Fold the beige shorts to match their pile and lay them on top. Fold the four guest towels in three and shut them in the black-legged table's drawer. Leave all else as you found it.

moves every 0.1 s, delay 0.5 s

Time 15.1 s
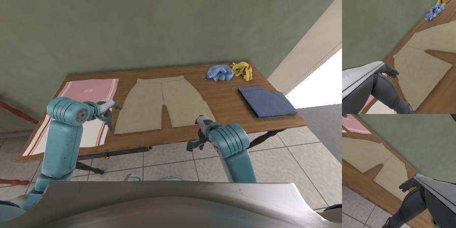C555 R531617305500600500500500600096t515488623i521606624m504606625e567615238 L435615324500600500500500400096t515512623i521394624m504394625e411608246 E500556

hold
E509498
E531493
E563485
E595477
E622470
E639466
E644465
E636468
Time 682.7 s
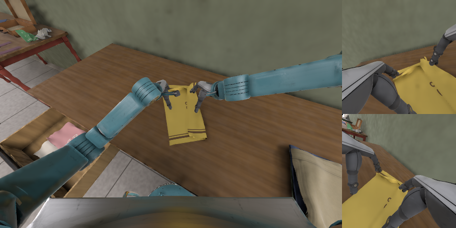C555 R528605344468595503494495600096t515488623i521604625m504606626e605527294 L498608347535593514515509402096t516513623i521396625m504394625e429597279 E500555

hold
hold
hold
hold
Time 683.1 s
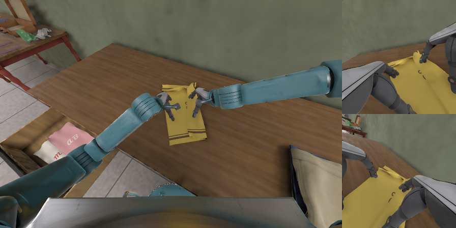C555 R527612343468595502495496600096t515488623i521604625m504606626e604533296 L500614339539591511516506401096t516513623i521396625m504394625e428602273 E500555

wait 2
R498505499501500499500 L500505501
R497510499 L500509500
R496512500501500500500 L499512500500500499500
R496512500501500500500 L499511500
R497511499 L500510500
R499510499 L500509500
L500506500
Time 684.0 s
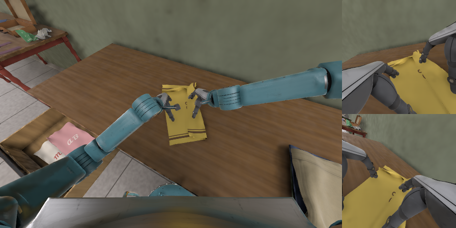C555 R526614342469595503495495600096t515488623i521604625m504606626e603535296 L500616339539591511515505401096t516513623i521396625m504394625e428602272 E500555

R500502500
hold
hold
hold
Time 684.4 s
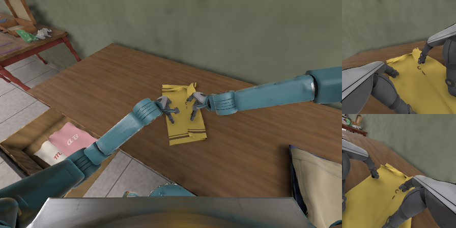C555 R525619342469595504495494600096t515488623i521604625m504606626e602539297 L500620339540591511515505401096t516513623i521396625m504394625e427603270 E500555

L500502500
L500503500
L500504500
L500505500
L500505500
hold
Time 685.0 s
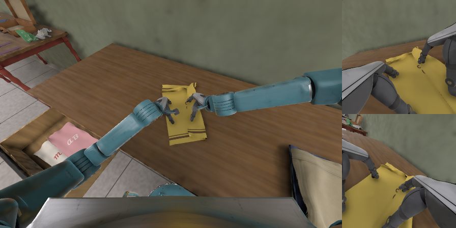C555 R525619342469595504495494600096t515488623i521604625m504606626e602539297 L500621339540591511516505401096t516513623i521396625m504394625e427603270 E500555

L501505500t499499500
hold
Lm499499501
hold
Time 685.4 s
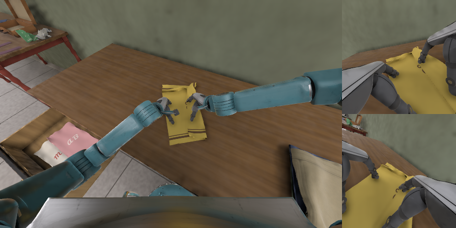C555 R525619343469595504495494600096t515488623i521604625m504606626e602539297 L500621339540591512516506401096t516513623i521396625m505394625e427604269 E500555

Lt499498501
hold
Lm498499500
R500501501 Lt498498500
hold
R500502501 L500505500
R500502500 Lt499498500
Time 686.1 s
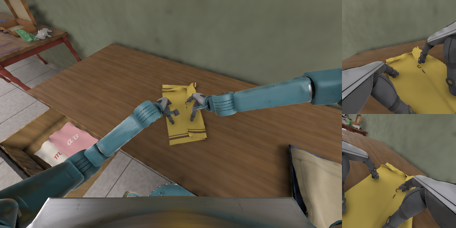C555 R525619343469595504495494600096t515488623i521604625m504606626e602539298 L500621339540591512516507401096t516513623i521396625m505394625e427604269 E500555

R500502500 Lt499497500
R500502500
R500503501 Lt499496501
Lt499496501m499501500
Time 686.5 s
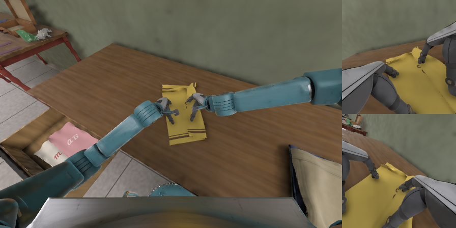C555 R525620343469595504495494600096t515488623i521604625m504606626e602540298 L500621339540591512516506401096t515513623i521396625m504393625e427604269 E500555

Lt499495501
R500501500 Lt499494501
Lm499501501
Lt498497500
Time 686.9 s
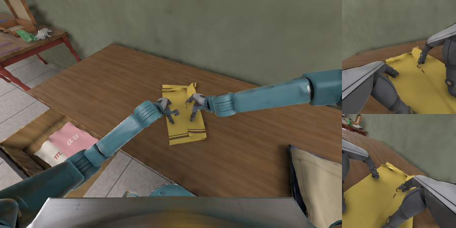C555 R525620343469595504495494600096t515488623i521604625m504606626e602540298 L500621339540591512515506401096t515512622i521396625m504393625e427604269 E500555

hold
hold
L500504500m499501501
hold
L500505501
